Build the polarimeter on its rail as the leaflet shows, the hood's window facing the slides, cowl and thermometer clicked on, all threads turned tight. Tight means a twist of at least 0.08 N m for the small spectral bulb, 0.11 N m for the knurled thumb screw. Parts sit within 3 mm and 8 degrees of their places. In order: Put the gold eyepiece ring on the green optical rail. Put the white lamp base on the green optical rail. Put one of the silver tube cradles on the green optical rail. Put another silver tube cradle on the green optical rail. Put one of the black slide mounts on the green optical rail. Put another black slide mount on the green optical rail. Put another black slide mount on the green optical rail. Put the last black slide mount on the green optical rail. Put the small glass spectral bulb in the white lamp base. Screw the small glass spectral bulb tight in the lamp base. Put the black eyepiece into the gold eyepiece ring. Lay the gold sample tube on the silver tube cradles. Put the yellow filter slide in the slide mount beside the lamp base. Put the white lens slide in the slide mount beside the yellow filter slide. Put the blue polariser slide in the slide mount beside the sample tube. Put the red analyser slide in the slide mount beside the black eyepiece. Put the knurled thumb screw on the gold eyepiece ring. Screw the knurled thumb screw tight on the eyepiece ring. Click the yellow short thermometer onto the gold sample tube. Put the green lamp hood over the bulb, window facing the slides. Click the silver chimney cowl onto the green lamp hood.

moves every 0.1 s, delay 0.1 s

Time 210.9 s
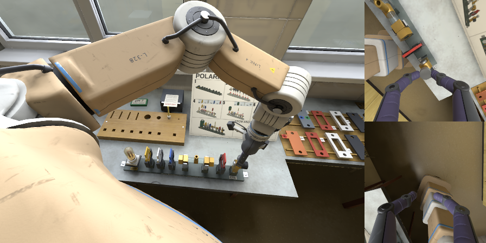C550 R603612223499600499461499408035t500474646i500525647e622522178 L550629310499600499559501581020t500519645i500483646e503534321 E541550

L498502500
hold
hold
L498501499500522499500t500490497i500515495
L498503499499544499500t500489496i500516494
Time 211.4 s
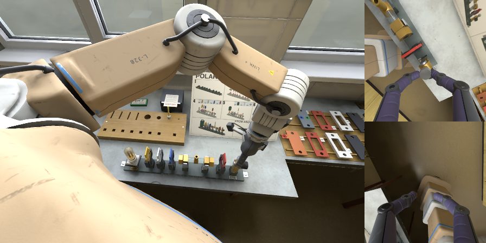C550 R603612223499600499461499408035t500474646i500525647e622522178 L550630310500600499561501579020t500519645i500483646e503534321 E541550

L497503500499555500500t500488495i500518493
L497502500500555500500t500486494i500522491
L497502500500556499500t500484493i500525489
L497502501500557499500t500482492i500528486e501496498
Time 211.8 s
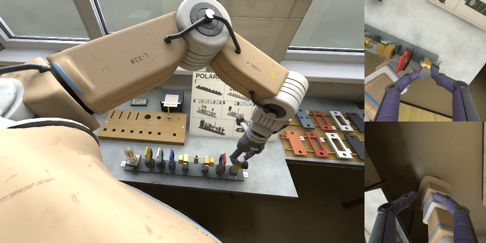C550 R603612223499600499461499408035t500474646i500525647e622522179 L550630310499600499600501505018t500518645i500483646e504530319 E541550

L497501501500556499500t500480491i500532484e501501499
L497501501500555500500t500477489i500534482e500502501
L497501501500555500500e501502499
L498501501500556499500e501502499
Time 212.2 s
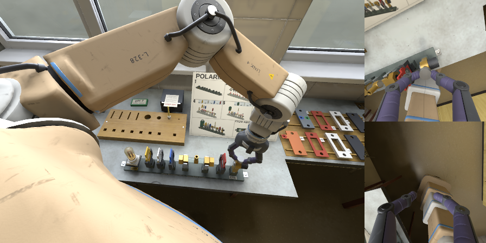C550 R603612223499600499461499408035t500474646i500525647e622522179 L549630310499600500573500432017t500517645i500484645e504530319 E541550

L498501501500557499500e501502499
L498501502500555499500e501502499
L498501501500554500500
L499501501500551500500
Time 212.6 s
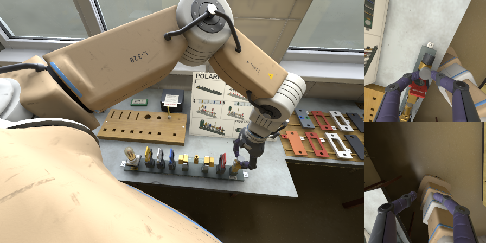C550 R603612223499600499461499408035t500474646i500525647e622522179 L549630311500600500502500400017t500517645i500484645e504528319 E541550

L499501500499533500500
L498501501499513500500
hold
L498501500
